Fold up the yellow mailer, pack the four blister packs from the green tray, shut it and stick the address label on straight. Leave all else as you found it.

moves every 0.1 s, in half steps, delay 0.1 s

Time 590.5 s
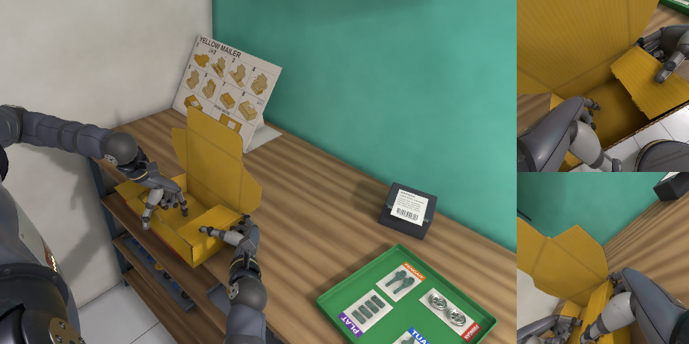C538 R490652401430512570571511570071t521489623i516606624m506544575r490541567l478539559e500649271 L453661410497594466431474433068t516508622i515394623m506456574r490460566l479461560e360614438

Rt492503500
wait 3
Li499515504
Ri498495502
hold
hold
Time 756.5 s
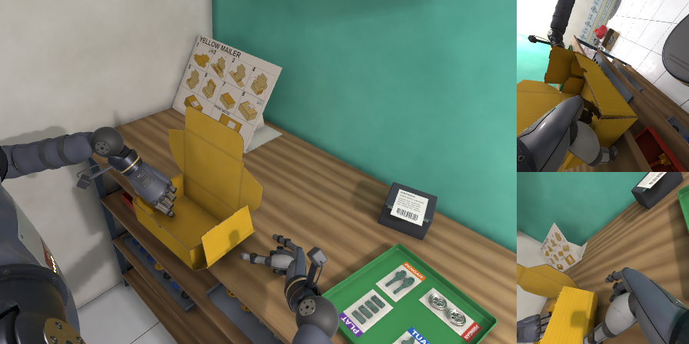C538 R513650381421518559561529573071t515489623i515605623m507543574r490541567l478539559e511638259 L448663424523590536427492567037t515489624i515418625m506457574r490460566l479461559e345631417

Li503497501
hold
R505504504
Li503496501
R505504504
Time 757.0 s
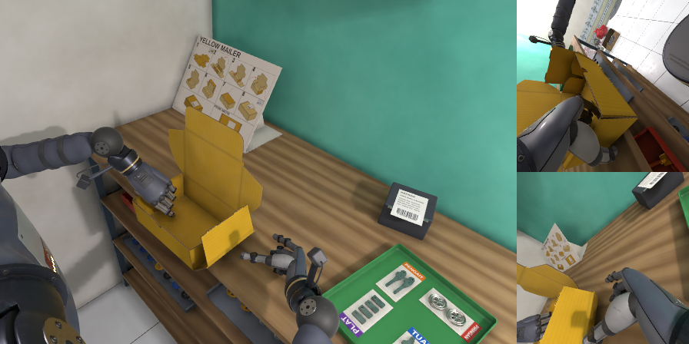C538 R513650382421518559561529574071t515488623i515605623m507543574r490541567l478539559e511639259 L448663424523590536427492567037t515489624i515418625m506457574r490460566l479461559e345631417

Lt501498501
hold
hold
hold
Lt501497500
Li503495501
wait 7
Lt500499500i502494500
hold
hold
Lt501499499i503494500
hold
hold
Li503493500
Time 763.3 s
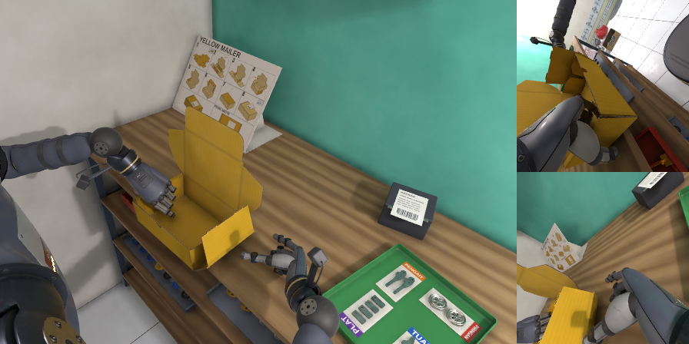C538 R513650382421518559561529574071t515488623i515605623m507543574r490541567l478539559e511639260 L448663424524590536427493568037t516489625i515417625m506457574r490460566l479461559e344631416

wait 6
Lt501498499
hold
hold
Lt501499500
hold
hold
hold
Lt501499501
hold
Lt501499501
hold
hold
hold
Li503491501
Lt501498500
hold
Lt500498500i501498500
Lt500494500i501506500m500500498r500500498l500500499
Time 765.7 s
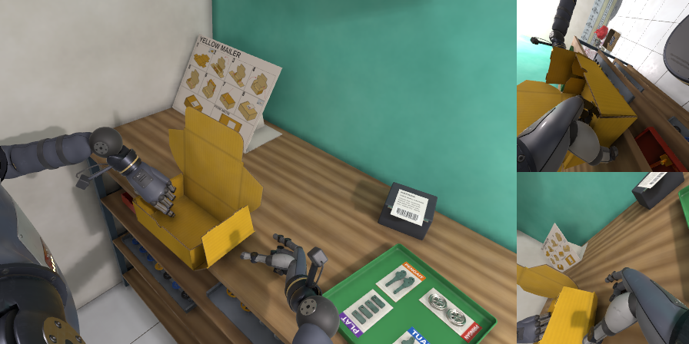C538 R513650382421518559561529574071t515488623i515605623m507543574r490541567l478539559e511639260 L448663424525590536427493568037t516489625i515418626m506457574r490460566l479461559e344631416

Li501507499m500500497r500500497l500500497
L501526502t500494500m500500497
Lt500497500i501505500m500500497r500500497
Lt500499500i501504500m500500497r500500497l500500498
Lt501500500i502503500m500500497l500499498
Lt501500500i502502500m500500499r499499499l500499499
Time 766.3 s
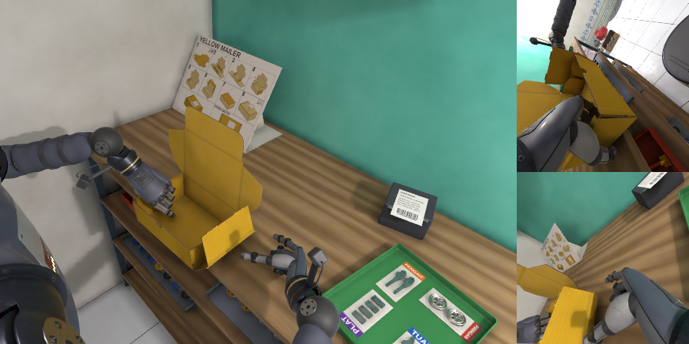C538 R513650382421518559561529574071t515488623i515605623m507543574r490541567l478539559e511639260 L448664424524590536427493568036t514489624i513418625m506456569r491460561l479460556e345631417

Lt501500500m500500501r499499501l500500501
Li502501501m500500502
Lm500500502r500500502l500501502
Lm500500502
Lt501499501i502500501r500500502
Ll501500501
Lm500500501
Lt501497500i502501500
Lt501492500i502505500m500500499r500500499l500500499
Lt501491500i502507500m500500497r500500497l500500498
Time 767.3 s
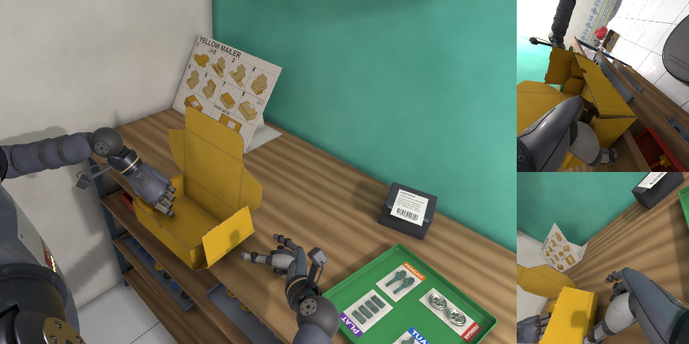C538 R513650382421518559561529574071t515488623i515605623m507543574r490541567l478539559e511639260 L448664424524590536427492568038t514491624i514418625m506457572r490459564l479461558e345631416

hold
Lt501496500i502505500m500500497r500500497l501499498
Lt501498500i502504500r500499498l500499498
Lt501500500i502503500
R503502501503496493500t500508501i500485502 Li502502501m500500501r500500501l500500501
R501504497508492480500t500511501i500481502 Lt501500501m500500502
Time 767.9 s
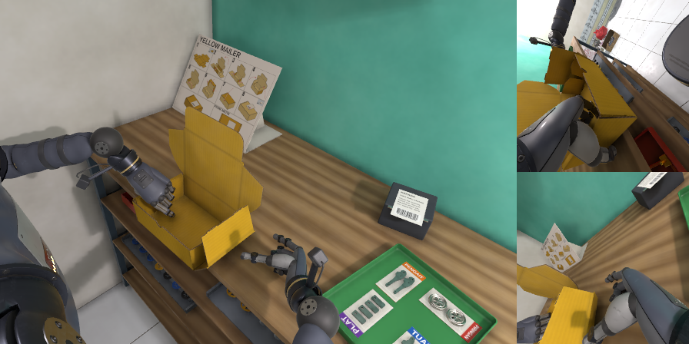C538 R513650382421518559561529574071t515488623i515605623m507543574r490541567l478539559e511639260 L448664424524590536427492568036t514488624i514418624m506457568r490459560l478460554e345631417

R499504496513490469500t500512501i500484501 Li502501501r500501502l501501502
R499504496515488468500t500512500i500495500 Lt501500501m500500502r500500502
R501504494515488468500t500512500i500495500 Lm500500502r500500502l500501502
R501504494515488468500t500510501i500488500m500500499r500500499 Lt501496500i501502501
R501502494516488467500t500503500i500497500m500501500 Lt502492499i502506500m500500499r500500499l500499500
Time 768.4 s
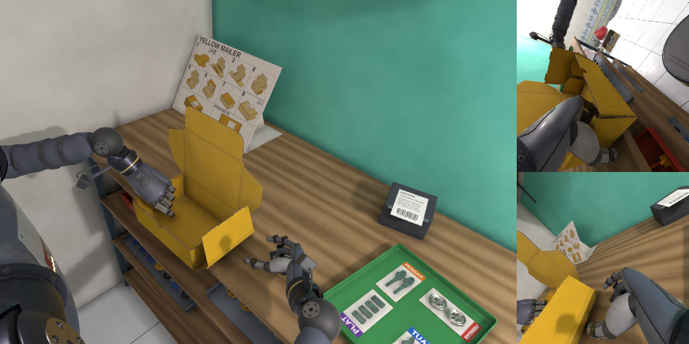C538 R513651380423534554558502582042t515507624i515585625m507543574r490541567l478539559e509641259 L448664424524590536427492568040t514492625i514418625m506457571r490459563l479461557e345631416

R499504496516488467500t500509499i500492499 Lt501491500i502507500m500500497r500499498l501499498
R499504496515490468500t500501499i500504500m500500501 Lr500500497
R498504494515490468500 Lt501496500i502506500m500500497r500500497l500500498
R498504494513488467500 Lt501498500i502504500m500499498r500499498l500500498
R498504494513488467500 Lt501500500i502503500r500499499
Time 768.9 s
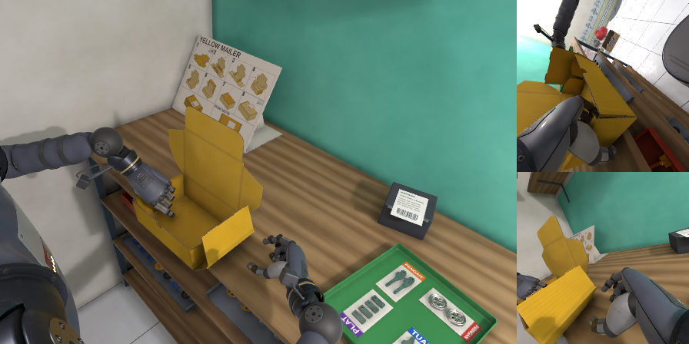C538 R512652378429548552546476585035t515513624i515581625m507544575r490541566l478539559e506643259 L448664424524590536427493568034t514487624i513418625m506457568r490459561l479460555e345631417

R501504494515488468500 Lt501501501i502502501m500500501r500500501l501500500
R498504494515488468500 Lm500501502r500501502l500500502
R498504494515488468500 Lt501500501i502501501m500501503r500501502
R498504494516488467500 Lm500500503r500500502l500500502
R498506494516488467500 Lr500500502
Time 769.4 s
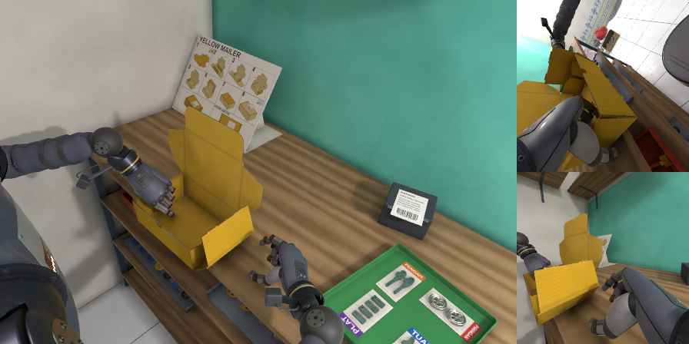C538 R511653375441561552525452584037t515511624i515583625m507543575r490541566l478539559e504644259 L448664424524590536427492568038t514491624i513418625m506457569r490459561l478460556e345631417

R498506494515488468500 Lm500500502l501501501
R498506494515488468500 Lt502494500i502504500m500499500
R498504494515488468500 Lt501492500i502506500m500500498r500500498l500500498
R498504494515488468500 Lm500500497r500500497
R497506492515488468500e498500494 Lt501495500i502505500m500500497
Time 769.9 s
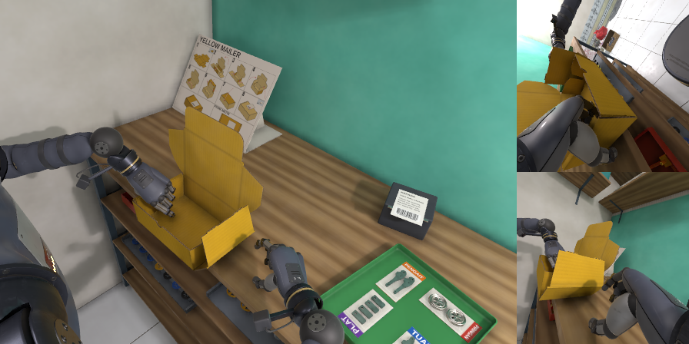C538 R510654373457570557496435576037t515511624i515583625m507543575r490541566l478539559e501646258 L448664424524590536427492568037t514489624i513418625m506456570r490459562l479461556e345631416

R497506492515488468500 Lt501498500i502503500r499499498l500499499
R499506491515488468500 Lt501499500r499499500
R498506494515488468500 Lt501500501i502502501m500500501r500500501l501500501
R498506494515488468500 Lm500500502
R498506494515488468500 Lt501500500i502501501m500500503r500501502l501501502
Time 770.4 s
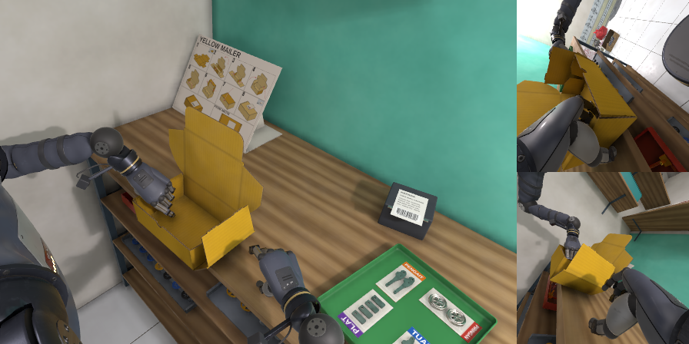C538 R510655371471572562470431566037t515511624i515583625m507543575r490541566l478539559e499647257 L448664424524590536427492568037t514489624i513418625m506456568r490459560l478460555e345631417

R497508492515488468500 Lr500500502
R491506501514490471500 Lt502497500i502502500
R479504515510492479500
R464500532508496490500 Lt501498500i502501500
R452496547508498502500 Lm500500501
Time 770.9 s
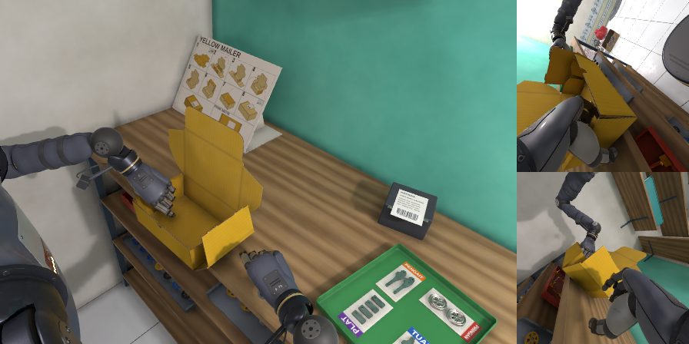C538 R507656370484570569445435553037t515511624i515583625m507543575r490540566l478539559e497648257 L448664424524590536427492568039t514491624i513418625m506456570r490459563l479461557e345631417

R445492554510500510500 Li502501501l500500501
R447488553513500515500 Lr500500501
R450488551512500514500 Lt501499501i502500501
R453484549508500512500 Lm500500501
R457480544502500503500
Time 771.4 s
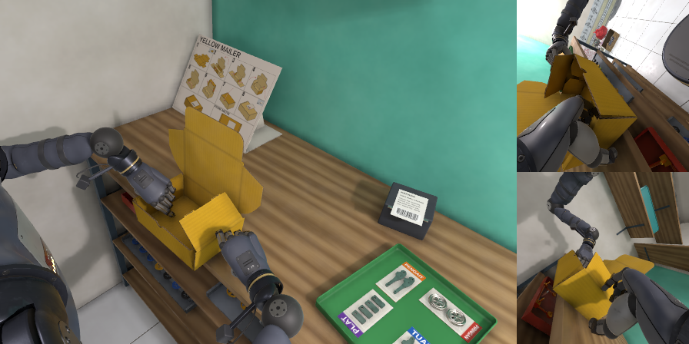C538 R493653383478561576450426545037t515511624i515582625m507543575r490540566l478539559e490654266 L448664424524590536427492568039t514491624i513418625m506456571r490459564l479461558e345631417

R464482539493500493500 Lt501497500i502501500
R473490531484500484500 Lt501493500i502505500m500500499
R484498518480500477500 Lt501491500i502507501m500500497r500500497l500500498
R491504511476500473500 Li502506501
R492508510474500472500 Lt501496500i502505500m500500497l501500498
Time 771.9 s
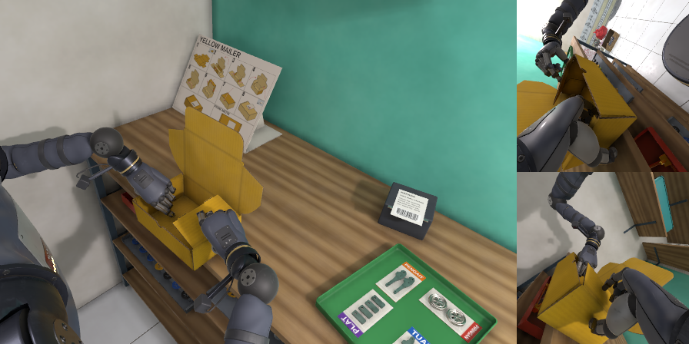C538 R483649392484569571444435551037t515511624i515583625m507543575r490541566l478539559e494653273 L448664424524590536427492568037t514489624i513418625m506456571r490459563l479461557e345631417

R497508509478500479500 Lt501499500i502503500m500500498r500499498l500499498
Lt501500500i502502500m500500499r500500499l500499499
Lt501500501m500500501r500500501
Lt501500501i502501501l501500502
Lm500500502r500500502l501501502
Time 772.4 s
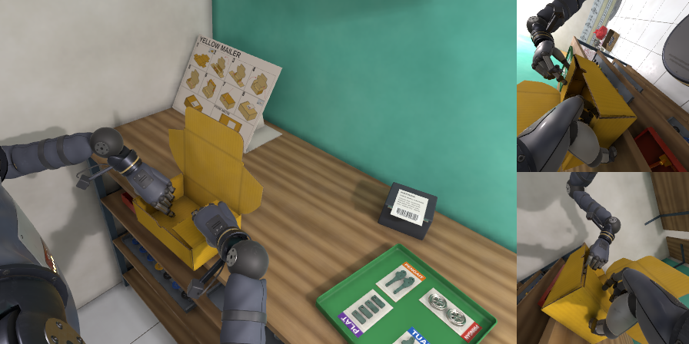C538 R483650393495580560435452559037t515511624i515583625m507543575r490541566l478539559e500650278 L448664424524590536427492568038t514490624i513418624m506456569r490459561l478460555e345631417

R502506503494500495500t500509500i500492500 Lt501499500m500500502r500500502
R501510504484500484500t500512500i500488500 Lm500500502l500501501
R499512506480500477500t500506501i500488500 Lt501497500i502502500l500500501
R499514506479500476500t501506499i501496499m500500499
R499516506476500475500t501505499m500500498r500500498l501500499 Li502501501
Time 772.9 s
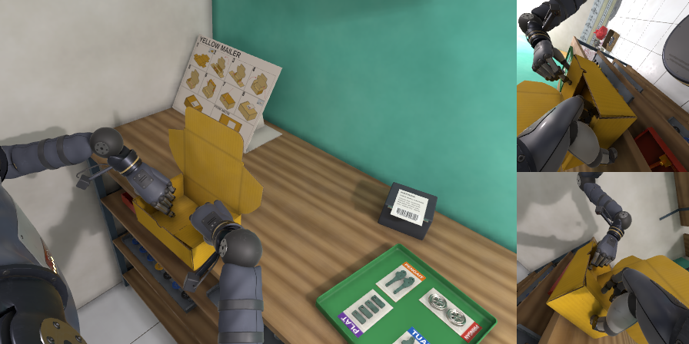C538 R482652393506586551430467563028t515517625i515575626m507543575r490541566l478539559e502649282 L448664424524590536427492568039t514491624i513418625m506456571r490459563l479461557e345631416

R501516504476500475500t501510499i501495499m500500497l501500498 Lt501498500
R501518504475500474500i501494500 Li502501501
R501520504474498472500t501507500r500500499l500500499 Lr500501501
R501520504475498474500t501506499i500495499 Li502500500m500500501
R502522503476500475500t502508499i501494499m500500499r500500499 Ll500500501
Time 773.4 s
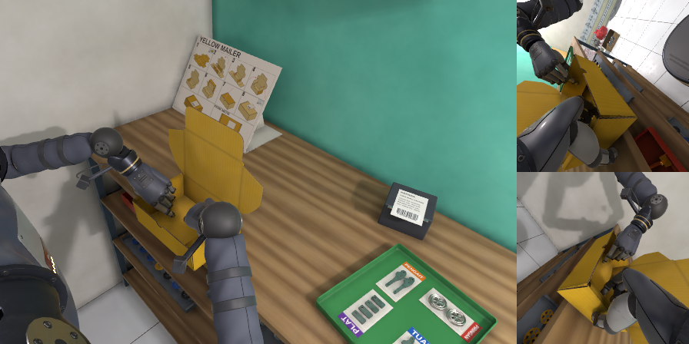C538 R483656392528591532426499567019t515523624i515571625m507543572r490540564l479539557e507645293 L448664424524590536427492568039t514491624i513418625m506456571r491459564l479461557e345631416

R502520503477500477500t502509498i501493499l500500499 Lt501499501
R501520502477500477500t501509498i501493499m500500498r500501498
R501516502480500482500t501510498i500493499l500501498
Rt501511498i500494499m500501498r500501498 Lt501496500i502502501
R502506503t502512498i501493499m500501498r499501498l500501498 Lt501492500i502506501m500500499r499499499l500500499
